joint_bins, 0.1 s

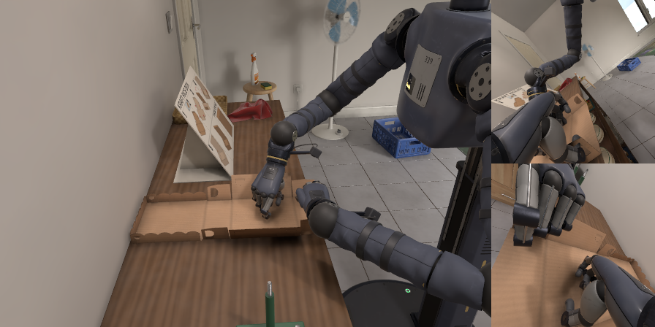R joints 34 27 -61 102 44 -59 -3, 457 -7 -3, 0 -1 -100, 48 87 -1, 28, tips 16 17 107, 16 76 107, 6 43 74, -10 41 66, -22 39 60. L joints 11 44 -41 112 100 -49 -70, 348 52 44, 1 -50 -87, -1 87 -50, 29, tips 16 -17 107, 16 -78 108, 6 -44 75, -10 -40 66, -21 -39 60. Torso joints 740. Base. Camera 497 826 636, 3 -87 -50, -100 -1 -5

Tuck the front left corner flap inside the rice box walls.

128 128 128 128 128 128 128 80 128 128 128 128 128 128 128 128 128 128 128 128 128 128 128 132 127 129 127 129 126 131 76 128 128 128 128 128 128 128 128 128 128 128 128 128 128 128 128 128 128 128
